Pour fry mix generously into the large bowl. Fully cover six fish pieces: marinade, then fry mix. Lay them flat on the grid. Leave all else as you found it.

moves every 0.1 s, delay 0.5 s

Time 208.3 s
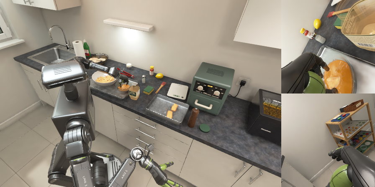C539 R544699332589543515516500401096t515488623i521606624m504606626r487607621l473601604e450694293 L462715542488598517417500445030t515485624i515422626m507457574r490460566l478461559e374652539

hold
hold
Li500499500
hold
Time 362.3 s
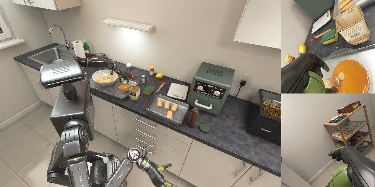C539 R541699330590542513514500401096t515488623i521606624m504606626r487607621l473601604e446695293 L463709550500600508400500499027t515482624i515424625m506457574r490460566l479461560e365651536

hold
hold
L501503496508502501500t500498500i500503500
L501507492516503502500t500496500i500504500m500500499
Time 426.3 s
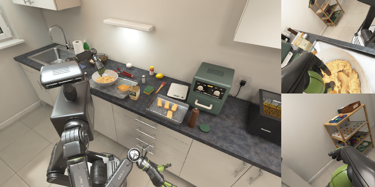C539 R540699330590542513514500401096t515488623i521606624m504606626r487607621l473601604e446695293 L405702572509599506445500583006t515468624i515437626m506457574r490460566l478461560e352652529

L495513496510499487500
L489513491507500491500
L485512487
L483512485499500501500
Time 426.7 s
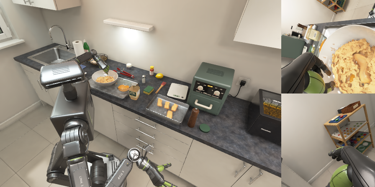C539 R540699330590542513514500401096t515488623i521606624m504606626r487607621l473601604e446695293 L416703581530593522440500580007t515469624i515437626m506457574r490460566l478461560e353659529

L482512485496500505500
L484512486493500510500
L487511489490500513500
L492509492489501514500
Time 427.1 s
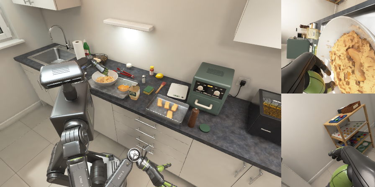C539 R540699330590542513514500401096t515488623i521606624m504606626r487607621l473601604e446695293 L415709581546581535440500580007t515469624i515437626m506457574r490460566l478461560e345666522

L496508496489500514500
L500507498490500513500
L502506500493500510500
L501504500496500506500
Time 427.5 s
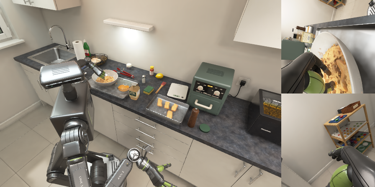C539 R540699329590542513514500401096t515488623i521606624m504606626r487607621l473601604e446695293 L406715574538588529440500580007t515469624i515437626m506457574r490460566l478461560e341666518

hold
Li500500499
hold
Lt502500500
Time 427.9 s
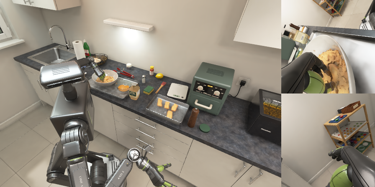C539 R540699330590542513514500401096t515488623i521606624m504606626r487607621l473601604e446695293 L404719572520597515440500580007t514469624i515437626m506457574r490460566l478461560e346660524

L501501500
Lt503501500
hold
Lt503505501i499496501
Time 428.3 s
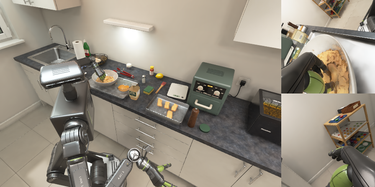C539 R540699329590542513514500401096t515488623i521606624m504606626r487607621l473601604e446695293 L404719572516598513440500580006t514468624i516438625m506457574r490460566l478461560e348659526

L501496500t503515501i499488501
L501488500t503517500
L502482501500497499500t502516500i500489500
L505477504500492499500t500511499i500496499
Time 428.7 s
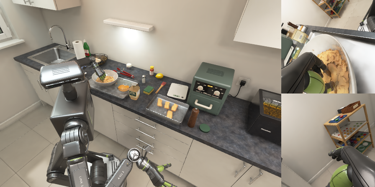C539 R540699329590542513514500401096t515488623i521606624m504606626r487607621l473601604e446695293 L404719572516598513440500580006t514468624i516438625m506457574r490460566l478461560e348659526

L507476506500488500500t498499500i500499500
L508478507500487500500t498495500i500501500
L506485504500491500500t498494500
L503493501
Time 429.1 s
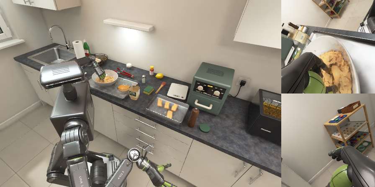C539 R540699330590542513514500401096t515488623i521606624m504606626r487607621l473601604e446695293 L404716572516598513439500579024t517481624i515427626m506457574r490460566l478461560e348659526

L501498500
Lt500499500
hold
hold
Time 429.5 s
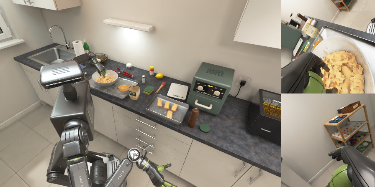C539 R540699330590542513514500401096t515488623i521606624m504606626r487607621l473601604e446695293 L406708575514598515428500569029t516484624i515425626m506457574r490460566l478461560e347656525

hold
L499501498500490502500
L497504497501480503500
L495505495501474504500
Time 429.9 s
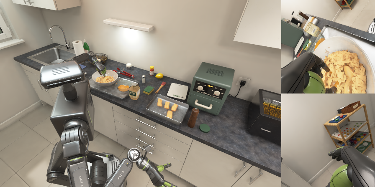C539 R540699330590542513514500401096t515488623i521606624m504606626r487607621l473601604e446695293 L407706575514598516426500567025t515481624i515425626m506457574r490460566l478461560e347656524

L494506495501471505500
L494506496501470506500
L495507496501470506500e489476483
L496508496501471505500
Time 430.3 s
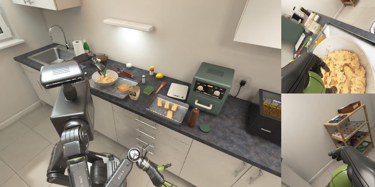C539 R540699330590542513514500401096t515488623i521606624m504606626r487607621l473601604e446695293 L406707575510598517419498559025t515481624i515425626m506457574r490460566l478461560e346656523

L497510497501475504500
L499513498501484502500
L500515499
L501515500500499501500
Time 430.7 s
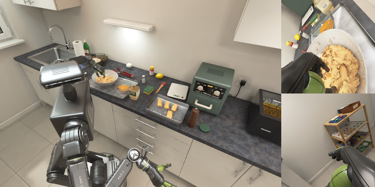C539 R540699329590542513514500401096t515488623i521606624m504606626r487607621l473601604e446695293 L403710574496598521404491525025t515481624i515425626m506457574r490460566l478461560e338651515

L501513501
L500508500500500500500
hold
Lt501501501
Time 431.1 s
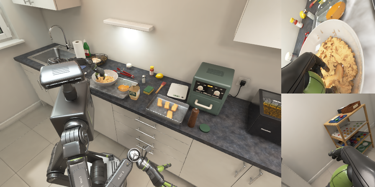C539 R540699329590542513514500401096t515488623i521606624m504606626r487607621l473601604e446695293 L401715573483597519402485488025t515481624i515425626m506457574r490460566l478461560e337641512

hold
Lt502502501
hold
hold
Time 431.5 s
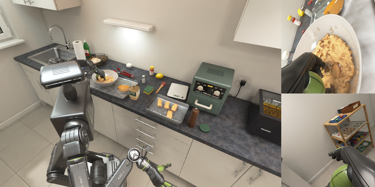C539 R540699329590542513514500401096t515488623i521606624m504606626r487607621l473601604e446695293 L401720573483597519402485488024t514480624i515425626m506457574r490460566l478461560e338643513

Lt503503501
hold
L500502500t502494500i500508500
L501503500t501488500i500513500
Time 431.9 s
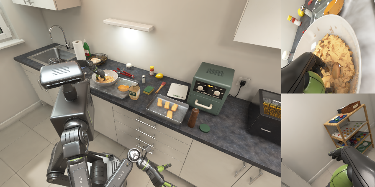C539 R540699329590542513514500401096t515488623i521606624m504606626r487607621l473601604e446695293 L401720573482597519402485488023t514479624i515425626m506457574r490460566l478461560e338643513

L502503500t501488500i501513500
L503502500500500499500t501496499i501505499m500500499r500500499l501500499
L502502500500500498500t501493498i501507498m500500497r500500497l501500497
L501502499500500498500t501492498i501508498
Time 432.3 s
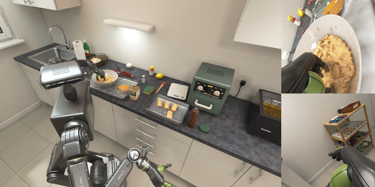C539 R540699329590542513514500401096t515488623i521606624m504606626r487607621l473601604e446695293 L401719573482597519402485488024t514480625i515425626m506457574r490460566l478461560e338642513

L501502499500500498500m500500497r500500497
L501501500i501506499m500500497r500500497l500500498
Lm500500497l500500498
Lt500495499m500500497r500499498l500499498
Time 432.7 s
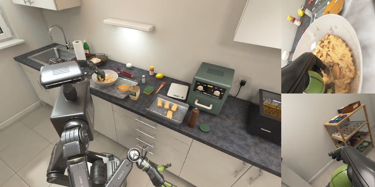C539 R540699329590542513514500401096t515488623i521606624m504606626r487607621l473601604e446695293 L402720573483597519402486488010t515471625i516436625m506457574r490460566l479461559e338643514

Lm500500497r500499498l500499498
Lm500499498
L501500500500500501500r499499499
L507500501500500504500
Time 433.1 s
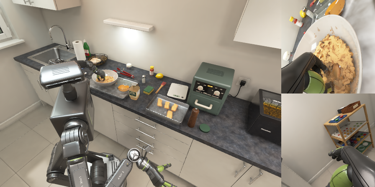C539 R540699329590542513514500401096t515488623i521606624m504606626r487607621l473601604e446695293 L402721573486597519401488488005t515468624i516439625m507457570r490460562l479461556e338644513

L514500501499501507500
L519500501499503508500t501494499
L521500502499505506500
L522499502499508503500
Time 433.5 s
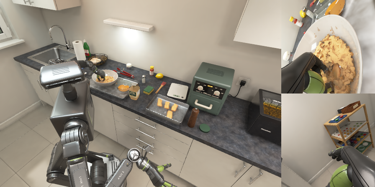C539 R540699329590542513514500401096t515488623i521606624m504606626r487607621l473601604e446695293 L402721573486597519401488488006t515468624i516439625m507456567r490459560l479460554e338644513

L522499502500510501500i500504499
L521499503501512496500
L519497503500514492500
L513489502499514490500i501505499
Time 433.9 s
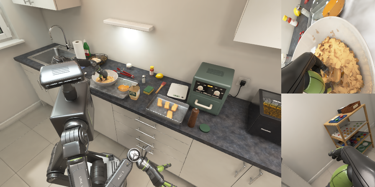C539 R540699329590542513514500401096t515488623i521606624m504606626r487607621l473601604e446695293 L408720573477596519403479491005t515468624i516440625m507456566r490459559l478460554e343640518

L507480501498512489500
L503475500498510489500i500501500
L501477500499508491500t499504501i499496501m499501507r500501506l500501505
L500486500500504495500
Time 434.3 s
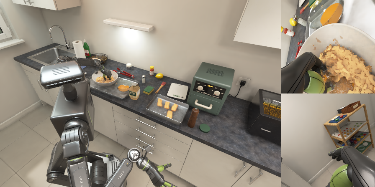C539 R540699329590542513514500401096t515488623i521606624m504606626r487607621l473601604e446695293 L416720575481596522402480504004t515467624i516440625m507456566r490459559l478460554e348643524

hold
Lm500500502r500500502
Lm500500501l501500501
hold
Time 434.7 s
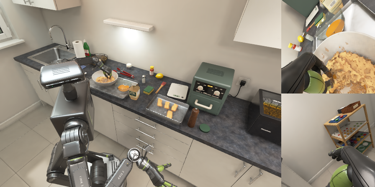C539 R540699330590542513514500401096t515488623i521606624m504606626r487607621l473601604e446695293 L421712575503598521403497524000t516462623i516444624m507456567r490459559l478460554e346651523

hold
hold
hold
hold
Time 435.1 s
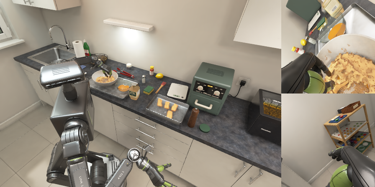C539 R540699330590542513514500401096t515488623i521606624m504606626r487607621l473601604e446695293 L421710575506598521403500526003t515466624i516440625m506457573r490460565l478461559e345652522

hold
Lt500504500i499496500
Lt500515500i499485500
hold
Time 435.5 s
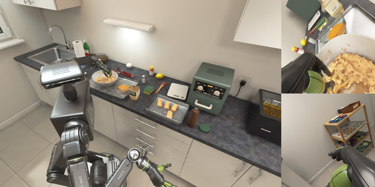C539 R540699330590542513514500401096t515488623i521606624m504606626r487607621l473601604e446695293 L421710575506598521403500526003t515467624i516440625m506457574r490460566l479461560e345652522

Li500489500
hold
hold
hold
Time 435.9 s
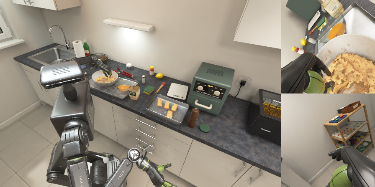C539 R540699330590542513514500401096t515488623i521606624m504606626r487607621l473601604e446695293 L421710575506598521403500526006t515468624i515438625m506457574r490460566l479461560e345652522

L499502502500497500500
L497505506500493500500
L496509507500493500500
L498512505500494500500
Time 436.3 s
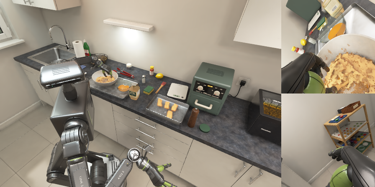C539 R540699330590542513514500401096t515488623i521606624m504606626r487607621l473601604e446695293 L421710575506598521403500526025t515481624i515425625m506457574r490460566l479461560e345652522

L500513503
L501514500
L501514499
L500513500
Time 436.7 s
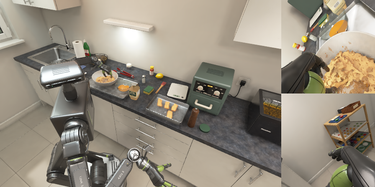C539 R540699330590542513514500401096t515488623i521606624m504606626r487607621l473601604e446695293 L420712577504598521402500520026t515482624i515425625m506457574r490460566l479461560e345652522

L500508500
hold
hold
hold
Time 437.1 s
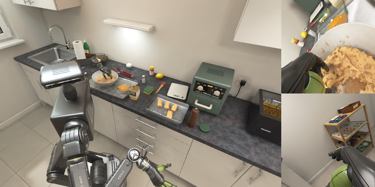C539 R540699330590542513514500401096t515488623i521606624m504606626r487607621l473601604e446695293 L420718578504598521401500516026t515482624i515425625m506457574r490460566l479461560e345653523

hold
L500501500t501495500i500503500
L499501500t500487500i500511500
Li500511500
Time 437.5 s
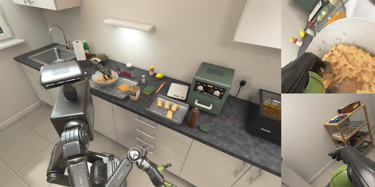C539 R540699330590542513514500401096t515488623i521606624m504606626r487607621l473601604e446695293 L420721578504598521401500516026t515482624i515425625m506457574r490460566l479461560e346655523

L500502500t500488500i500512500
Lt501496499i500504499l500500499
Lt502495499i501505499m500500498r500500498l500500498
Lt502494499i501506499m500500497r500500497l500500497
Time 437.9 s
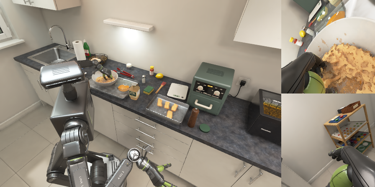C539 R540699329590542513514500401096t515488623i521606624m504606626r487607621l473601604e446695293 L420721578504598521401500516026t515481624i515425625m506457574r490460566l479461560e346655523

Lt502494499
Li500505499m500500497r500500497l501499498
Lt502494499m500500497r500499498
Ll500499499
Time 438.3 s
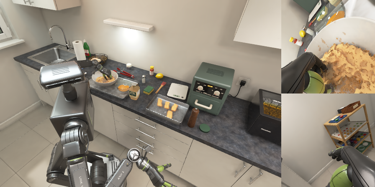C539 R540699329590542513514500401096t515488623i521606624m504606626r487607621l473601604e446695293 L419721578503598521401500516010t513471625i515435626m506457574r490460566l479461559e345655523

Lr500499499l500500499
Li501504499
L500501500
L498497501
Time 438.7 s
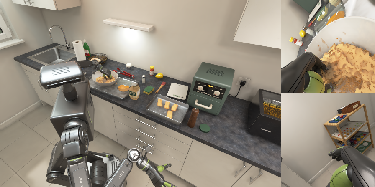C539 R540699329590542513514500401096t515488623i521606624m504606626r487607621l473601604e446695293 L419721578504598521401500516008t514470624i516437626m506457571r490460563l479461556e345655523

L496493502i500505499
L494489502501500500500
L493487502503500500500
L494485501504500499500t501495499
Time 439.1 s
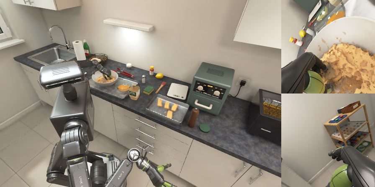C539 R540699329590542513514500401096t515488623i521606624m504606626r487607621l473601604e446695293 L419721578504598521401500516008t514470624i516437626m506457569r490459561l478460555e345655523

L495483500505500499500
L496482498505500499500
L498481497505499499500
L499481496504500500500
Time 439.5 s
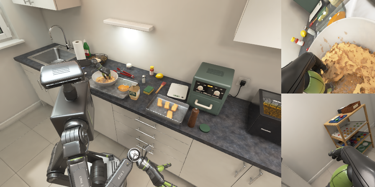C539 R540699330590542513514500401096t515488623i521606624m504606626r487607621l473601604e446695293 L417718579503597522401500516007t515469624i515437626m506457568r490459561l479460555e344654522

L499482497504500500500
L499489498
hold
hold
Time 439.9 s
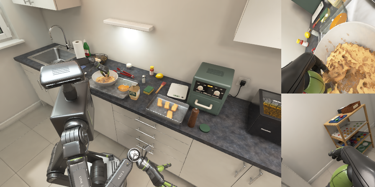C539 R540699330590542513514500401096t515488623i521606624m504606626r487607621l473601604e446695293 L415711580505595529401500516007t515469624i515437626m506457568r490459561l479460555e341653518

hold
hold
hold
L501499500
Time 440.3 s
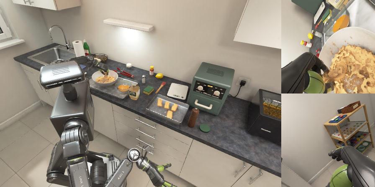C539 R540699329590542513514500401096t515488623i521606624m504606626r487607621l473601604e446695293 L414705579505594534401500516007t515468624i515437626m506457568r490459561l479460555e338650515

hold
hold
hold
hold
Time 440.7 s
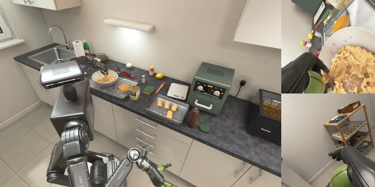C539 R540699330590542513514500401096t515488623i521606624m504606626r487607621l473601604e446695293 L414705579505594534401500516007t515468624i515437626m506457568r490459561l479460555e338650515

hold
hold
hold
L502499499504503506500
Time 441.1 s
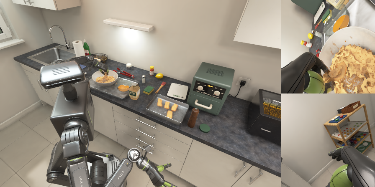C539 R540699330590542513514500401096t515488623i521606624m504606626r487607621l473601604e446695293 L414705579505594534401500516006t515468624i515437626m506457568r490459561l479460555e339650515

L502499498508505513500
L503499498510506517500
L502499498510507519500
L502500498511507520500
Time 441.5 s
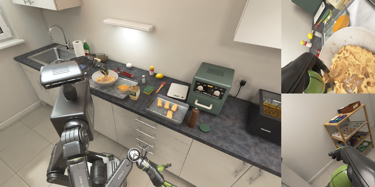C539 R540699330590542513514500401096t515488623i521606624m504606626r487607621l473601604e446695293 L414705579505594534401500516006t515468624i515437626m506457568r490459561l479460555e339650515

L502500498511507520500
L501500498510507518500
L500499498508506515500
L495493500505503509500
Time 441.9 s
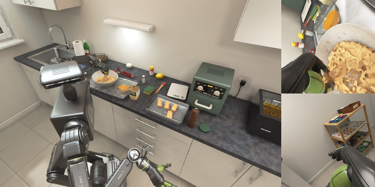C539 R540699329590542513514500401096t515488623i521606624m504606626r487607621l473601604e446695293 L414705579490589545405478522006t515468624i515437626m506457568r490459561l479460555e341644517

L492490502t500495499
L502500499
L513510495
L504503498i501506499
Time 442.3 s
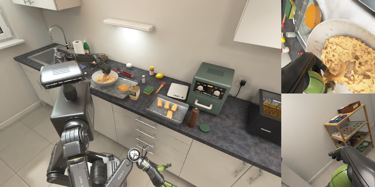C539 R540699330590542513514500401096t515488623i521606624m504606626r487607621l473601604e446695293 L414705579472575560418449526006t515468624i515437626m506457568r490459561l479460555e348634521

L490490503
L497496501
L511509496m500499500
L509506497
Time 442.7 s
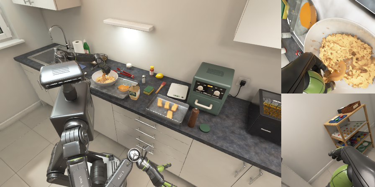C539 R540699329590542513514500401096t515488623i521606624m504606626r487607621l473601604e446695293 L414704579470572563421444526006t515468624i515437626m506457568r490459561l479460555e349632521

L498496501499500499500
L494493502495499494500
L497495501490498489500m500500501l500500501
L499495502487498485500t500496499i500505498r500500501
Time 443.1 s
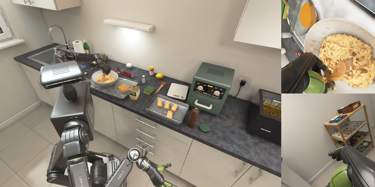C539 R540699329590542513514500401096t515488623i521606624m504606626r487607621l473601604e446695293 L414704579470572563421444526006t515468624i515437626m506457568r490459561l479460555e349631521

L499496503485497483500
L499496503484497482500i500504499m500500501
L499497502484498483500t501495499i501506499
L499497502486498484500
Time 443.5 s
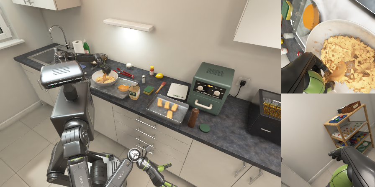C539 R541699330590542513514500401096t515488623i521606624m504606626r487607621l473601604e446695293 L414704579473577558418450528006t515468624i515437626m506456568r490459561l479460555e349632521

L500498501488498487500m500500499r500500499l501500499
L500499500493499492500
hold
Lt500496499i500505499
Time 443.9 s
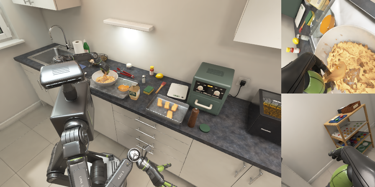C539 R540699330590542513514500401096t515488623i521606624m504606626r487607621l473601604e446695293 L414703579493593537407480532006t515468624i515437626m506456569r490459562l478460556e345641520

L501498499500499501500i500504499m500500501r500500501l500500501
Lt500497499m500500502
Lr500500502l500500502
Li501504499m500500502
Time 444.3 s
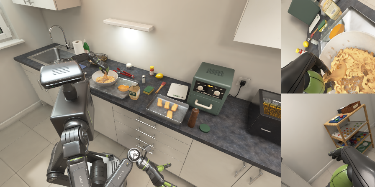C539 R540699330590542513514500401096t515488623i521606624m504606626r487607621l473601604e446695293 L414703579508597523405501532006t515468625i515438626m506456569r490459561l479460555e343649521

Lr500500502
hold
Lt501495499i501506498r500501500
Lt501494499m500500499r500500499l500500499
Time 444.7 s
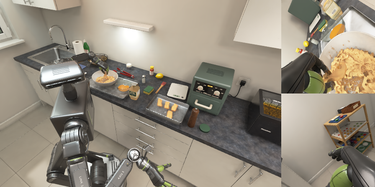C539 R540699330590542513514500401096t515488623i521606624m504606626r487607621l473601604e446695293 L414703579508597523405500531007t515468625i515437626m506456570r490459562l479460556e343649520

Li501506498m500500498r500500498
Lr500499498l500500498
Li500506499m500500498
Lr500500499
